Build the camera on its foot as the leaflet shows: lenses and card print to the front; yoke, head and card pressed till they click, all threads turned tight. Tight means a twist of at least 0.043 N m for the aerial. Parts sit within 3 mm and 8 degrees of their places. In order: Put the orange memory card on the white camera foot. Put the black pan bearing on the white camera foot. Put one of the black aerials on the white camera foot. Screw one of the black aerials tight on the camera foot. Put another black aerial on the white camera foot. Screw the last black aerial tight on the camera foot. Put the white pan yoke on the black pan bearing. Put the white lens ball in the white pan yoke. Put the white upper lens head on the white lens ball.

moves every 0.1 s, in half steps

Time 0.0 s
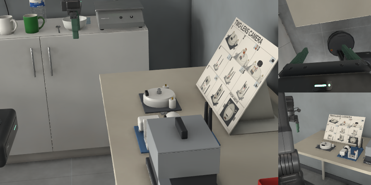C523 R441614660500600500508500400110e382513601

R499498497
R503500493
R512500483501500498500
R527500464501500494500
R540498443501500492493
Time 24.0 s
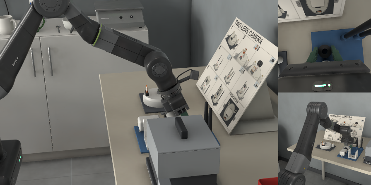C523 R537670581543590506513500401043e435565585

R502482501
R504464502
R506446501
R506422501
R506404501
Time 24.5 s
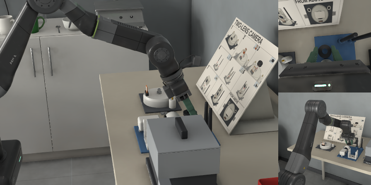C523 R539656581544590506513500401043e431562584

R502388501
R499386502
R493394512
R486408527
R477434553
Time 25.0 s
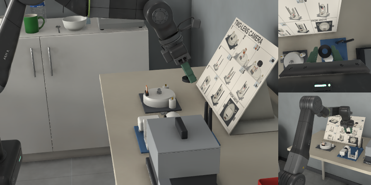C523 R538631584544590506513500401043e422555584

R467460575
R459482593
R452494604
R453504606
R455514603
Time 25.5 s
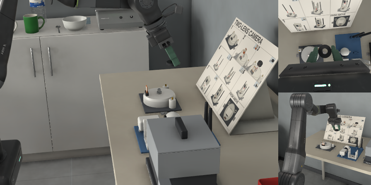C523 R527626609544590505513500401043e413551593

R461534590
R466556577
R474580560
R476594550
R480592541
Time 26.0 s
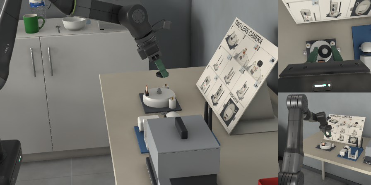C523 R518646630543590505513500401043e413553601

R483578534
R487554520
R491532511
R496514505
hold
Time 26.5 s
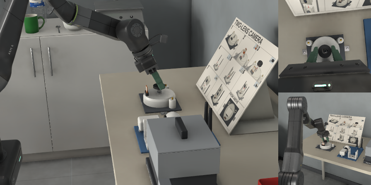C523 R516657634543590506513500401043e416556606

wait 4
R499496497
hold
R499498497
hold
hold
R496502498
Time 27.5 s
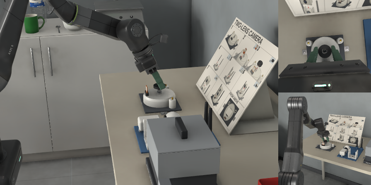C523 R517657634543590506513500401043e416556606

R496506498
R496512498
R495516498
R495516498
R496514498
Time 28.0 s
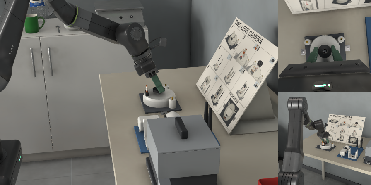C523 R516660634543590506513500401043e417557606

R498512499
R499510497
hold
hold
hold
R496498498500500500515
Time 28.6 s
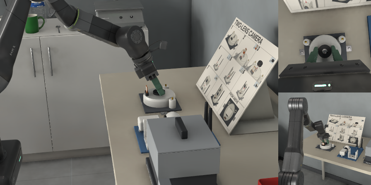C523 R516662634544590506513500401043e418558607

hold
hold
hold
hold
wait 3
R499492497500498500500
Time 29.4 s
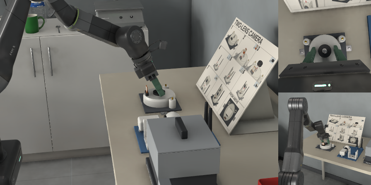C523 R516662634543590506513500401058e418558607

R499482493497494501500
R500468480490480502500
R502454466483464504497
R504440447475442507500
R504432432468426508500
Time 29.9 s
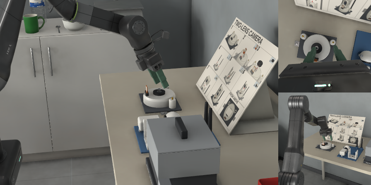C523 R517651625538592506546487412055e415555602

R506430422465414511492
R508432416465406511487
R517446411467402512500
R523460407469402511493
R533478405471402511500
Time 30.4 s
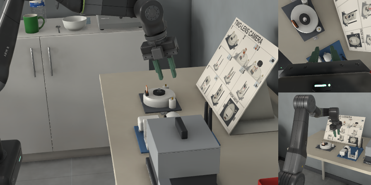C523 R521637602524597505596477486035e418554592

R542490405473400512495
R551502404477400512500
R556506407482400512500
R560510413485400513500
R564512419488400512500
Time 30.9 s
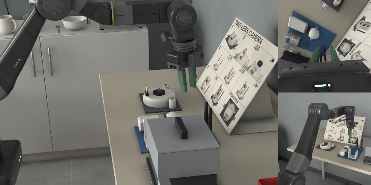C523 R537638577508600502569493572030e437567584

R558512427491412511500
R546508439493428510500
R531504459495448507500
R519504476498468504500
R507500490499486502500
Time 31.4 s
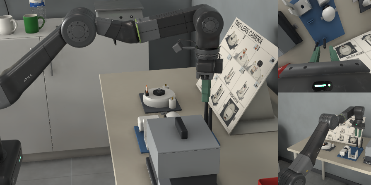C523 R547640565500600501524499597030e454586579

hold
hold
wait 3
R499500502
R498500504
hold
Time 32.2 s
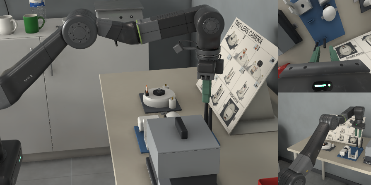C523 R547641565500600500524500597030e455587579

hold
hold
R498508499
R497518501
R497536501
R498548499
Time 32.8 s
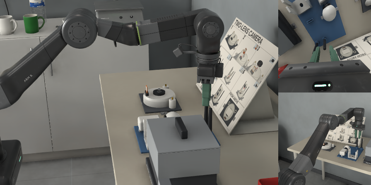C523 R547643566500600500524500597030e455586579

R498552499
R498546499
R497530501
R497514501
hold
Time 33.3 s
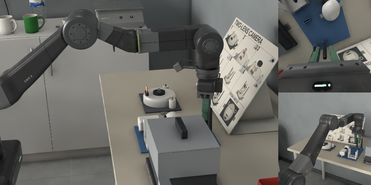C523 R547655565500600500524500597030e455587579

hold
R498498499501500498471
hold
hold
hold
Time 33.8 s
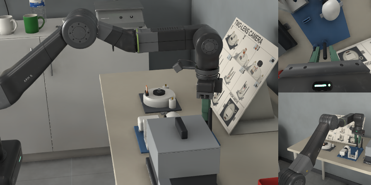C523 R547655565501600501524499597022e455587579

hold
hold
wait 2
R497492501
R497484501
R497470501
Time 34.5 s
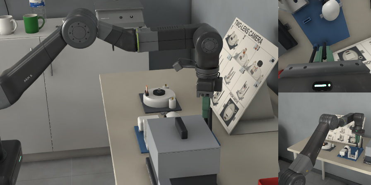C523 R547654565500600501524499597010e455586579

R498458504
R494450515500496500500
R487452534500494500500
R481460559498490499500
R474470580498484499500
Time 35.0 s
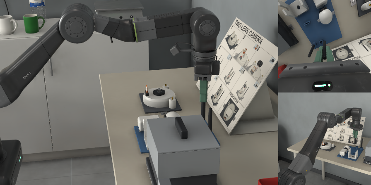C523 R545643570501600501521499598010e452582582

R468478597500480500500
R466484607502480501500
R464488611500480500500
R464492611500478500500
R464494611500478500500
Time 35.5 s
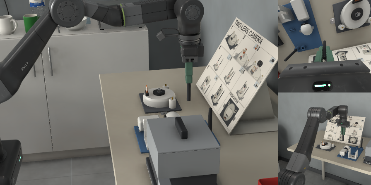C523 R536639601501600500501500600010e443574595

R464500611502478501500
R464502611502480501500
R464508611500480500500
R465512609500478500500
R466514607500478500500
